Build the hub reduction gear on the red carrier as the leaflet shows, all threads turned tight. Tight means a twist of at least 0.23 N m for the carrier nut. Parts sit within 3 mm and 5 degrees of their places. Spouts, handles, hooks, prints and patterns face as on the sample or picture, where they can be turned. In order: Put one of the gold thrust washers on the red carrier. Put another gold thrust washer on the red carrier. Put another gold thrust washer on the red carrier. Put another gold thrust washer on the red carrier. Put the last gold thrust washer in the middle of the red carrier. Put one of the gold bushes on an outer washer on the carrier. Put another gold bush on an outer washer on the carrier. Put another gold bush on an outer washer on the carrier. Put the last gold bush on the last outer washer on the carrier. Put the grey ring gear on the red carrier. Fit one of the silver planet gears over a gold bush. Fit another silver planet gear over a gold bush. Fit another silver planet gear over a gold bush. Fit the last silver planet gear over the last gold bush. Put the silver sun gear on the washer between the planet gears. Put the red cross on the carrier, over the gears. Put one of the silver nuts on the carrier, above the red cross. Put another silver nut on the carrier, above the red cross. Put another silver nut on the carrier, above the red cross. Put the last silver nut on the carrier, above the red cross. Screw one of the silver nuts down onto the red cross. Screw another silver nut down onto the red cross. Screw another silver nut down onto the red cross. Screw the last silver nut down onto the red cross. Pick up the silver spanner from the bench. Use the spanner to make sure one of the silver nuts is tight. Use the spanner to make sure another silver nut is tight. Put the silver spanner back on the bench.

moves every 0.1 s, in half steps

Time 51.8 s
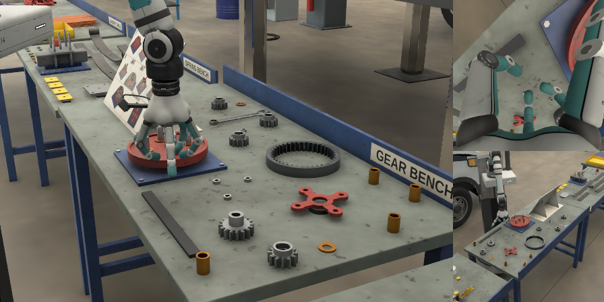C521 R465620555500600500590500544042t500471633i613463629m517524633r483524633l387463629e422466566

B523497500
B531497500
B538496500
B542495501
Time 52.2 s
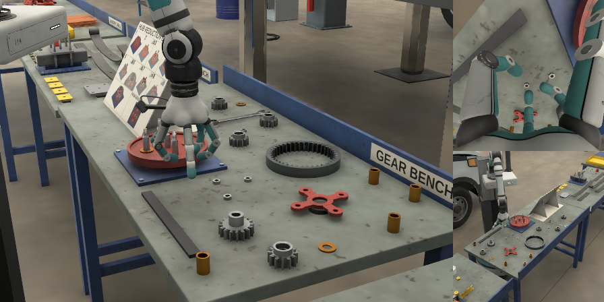C521 R478620551500600500590500544042t500471633i613463629m517524633r483524633l387463629e434466562

B545495501
B546495500
B545495500
B541495500
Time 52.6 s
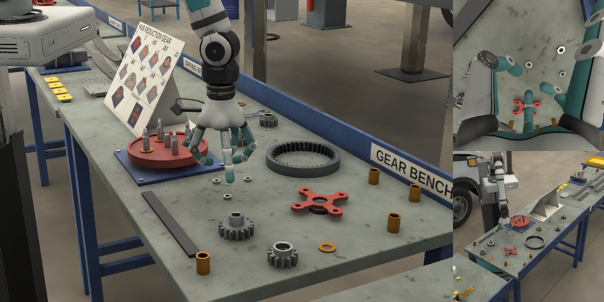C521 R497620546500600500590500544042t500471633i613463629m517524633r483524633l387463629e453466557

R496498500 B535496500
B529497500
B521498500
B512498500
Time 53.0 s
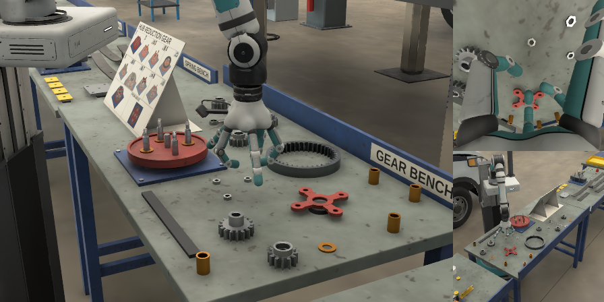C521 R509620542500600500590500544042t500471633i613463629m517524633r483524633l387463629e465465554

hold
hold
hold
hold
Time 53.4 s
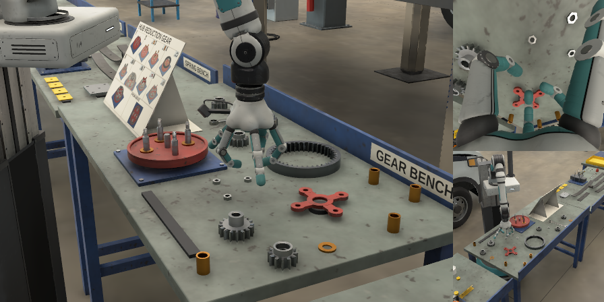C521 R510619542500600500590500544042t500471633i613463629m517524633r483524633l387463629e466465553

hold
hold
hold
hold
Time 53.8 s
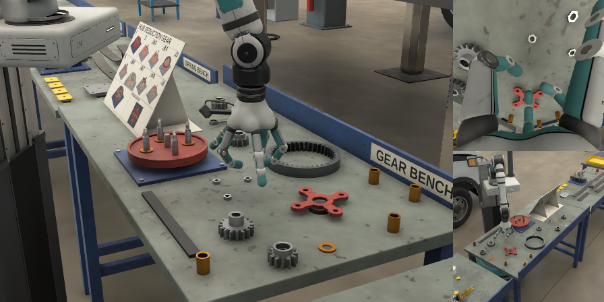C521 R510620542500600500590500544042t500471633i613463629m517524633r483524633l387463629e466466553

R507500487
R519504472
R530508451500494500500
R542512436500486500500
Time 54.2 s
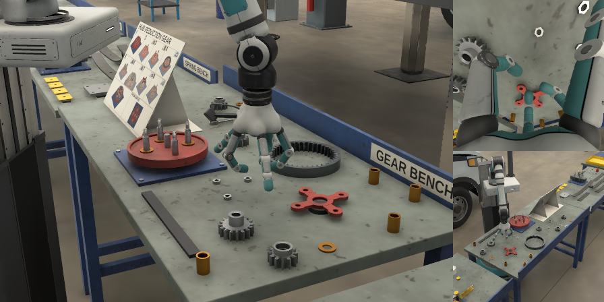C521 R513620538500600500589500545042t500471633i613463629m517524633r483524633l387463629e467469550

R551514422500478500500
R557514416500472500500
R559514413499470498500
R561516412499470498500
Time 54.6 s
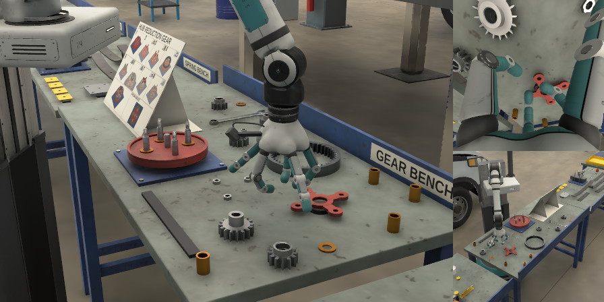C521 R526624519500600500578500562042t500471633i613463629m517524633r483524633l387463629e471479541

R559518413499470498500
R558520414499470498500
R552524421499474498500
R545532432499478498500
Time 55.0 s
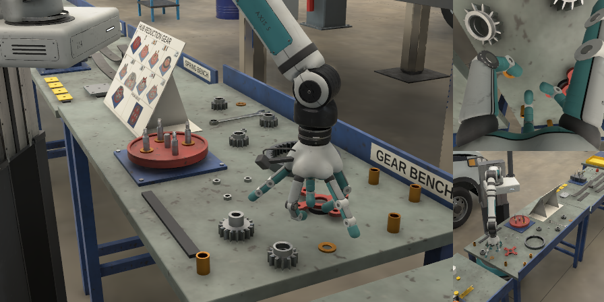C521 R539629500500600501563500577042t500471633i613463629m517524633r483524633l387463629e474495533

R535540451499484498500
R523544467499490498500
R511536483
R503522494
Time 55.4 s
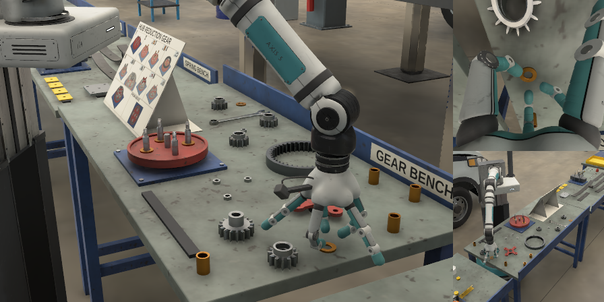C521 R544638492500600501556500583042t500471633i613463629m517524633r483524633l387463629e475510529

R500510500
R498502501
hold
hold
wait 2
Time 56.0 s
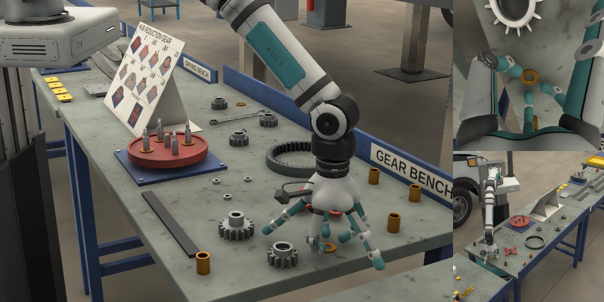C521 R545640492500600500556500583042t500471633i613463629m517524633r483524633l387463629e475511529

R496498502
hold
hold
hold
R498506501t500504500m498497500r502497500
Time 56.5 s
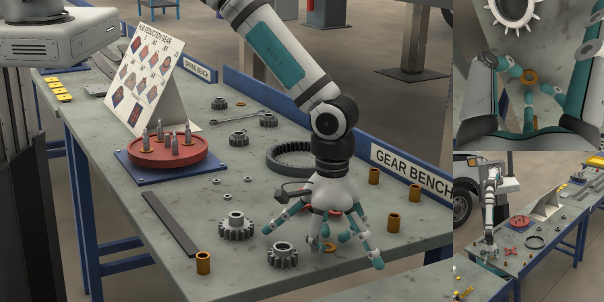C521 R545640492500600500557500583042t500471633i613463629m517524633r483524633l387463629e475511529

R496514502t500506500m497496500r503496500
R496514502498500501500m497496500r503495500
R498506501t500505500m497496500r503495500
R498500501500500500500t500504500m497496500r503496500
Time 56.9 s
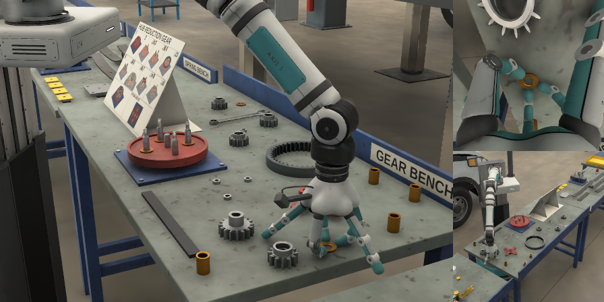C521 R545642492500600500556500583030t500477633i613463629m514519633r487519633l387463629e476513529

Rt500503498i499500501m498497498r502497498l501500501
Ri498501502l504501503
Ri497501503l504502504
R496492502i497501503r501499499l505502504
